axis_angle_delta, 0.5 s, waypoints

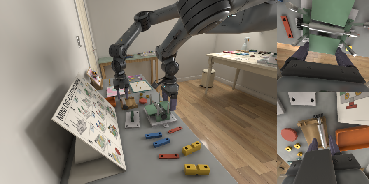R 558 -186 59, 0 0 -100, 100 0 0, 40. L 325 0 62, -1 0 -100, 1 -100 0, 87. Base. Camera 606 572 439, -18 -89 -42, -97 23 -7

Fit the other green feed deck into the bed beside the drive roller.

right rotation: 0.95 0.17 -0.27 0.1
left position: 0.0 0.0 -0.7; gripper: 9.4
